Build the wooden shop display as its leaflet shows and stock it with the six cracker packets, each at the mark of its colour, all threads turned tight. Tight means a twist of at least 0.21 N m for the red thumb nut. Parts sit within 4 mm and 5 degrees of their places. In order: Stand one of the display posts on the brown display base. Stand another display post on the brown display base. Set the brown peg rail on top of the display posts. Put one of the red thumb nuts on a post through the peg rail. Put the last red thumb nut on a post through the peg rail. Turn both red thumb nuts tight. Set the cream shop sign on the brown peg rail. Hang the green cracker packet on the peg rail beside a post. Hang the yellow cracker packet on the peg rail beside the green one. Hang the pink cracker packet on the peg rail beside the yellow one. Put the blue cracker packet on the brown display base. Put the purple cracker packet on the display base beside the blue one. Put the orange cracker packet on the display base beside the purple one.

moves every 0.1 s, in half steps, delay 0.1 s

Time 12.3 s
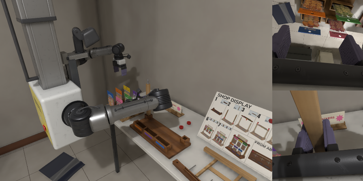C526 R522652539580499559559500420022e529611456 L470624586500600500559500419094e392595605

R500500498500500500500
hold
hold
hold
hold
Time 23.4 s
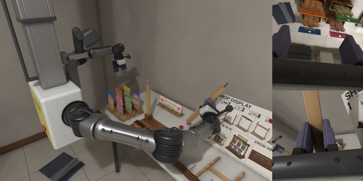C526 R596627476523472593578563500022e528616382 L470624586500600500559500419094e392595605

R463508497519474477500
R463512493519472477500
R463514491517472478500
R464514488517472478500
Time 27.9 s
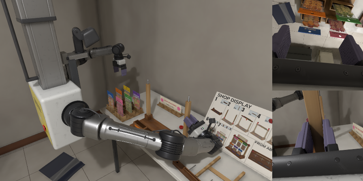C526 R567648470446457573580499559022e532629397 L470624586500600500559500419094e392595605

R500512500
R500512500
R500510500
hold
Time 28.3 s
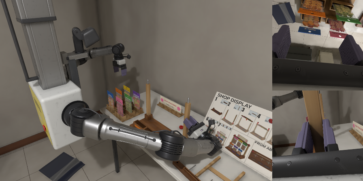C526 R568650470446457573580500559022e532630397 L470624586500600500559500419094e392595605

hold
hold
R498500500
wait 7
R500500500500500500527
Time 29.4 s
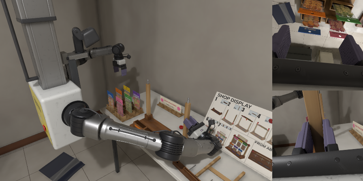C526 R567650470446458573580499559022e532630397 L470624586500600500559500419094e392595605

hold
hold
R500500500
hold
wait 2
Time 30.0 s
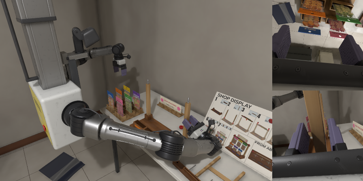C526 R567650470446458573580499559043e532630397 L470624586500600500559500419094e392595605

hold
R502502498
R514514480
R528526462
R531530458491500495500
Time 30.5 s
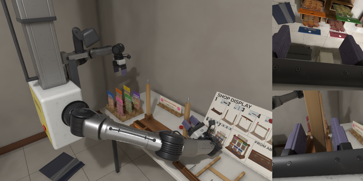C526 R569652467446458573580499559049e532633399 L470624586500600500559500419094e392595605

R526524465480500486500
R517518474471500481500
R513512476467500478500
R511508472467500478500
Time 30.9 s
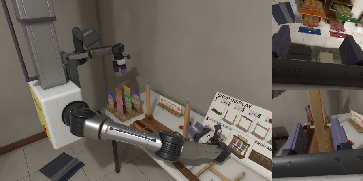C526 R574656460443474578581500559049e532631398 L470624586500600500559500419094e392595605

R512506466467500478500e502462482
R514506454467500478500e499460480
R517502443467500478500
R521502425467500478500
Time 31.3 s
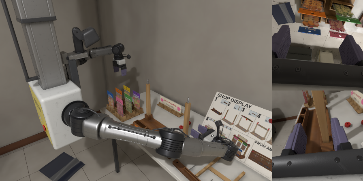C526 R577658453441502581581502559049e532623394 L470624586500600500559500419094e392595605

R521502411467498478500
R520506401467500476500
R516510399467500476500
R510514402467500478500
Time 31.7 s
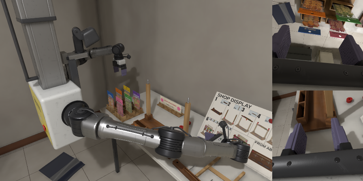C526 R581658434444530577581502558049e530618387 L470624586500600500559500419094e392595605

R505520411467500478500
R502524423467502478500e477486448
R499528432467502478500e473490447
R496528440469502476500
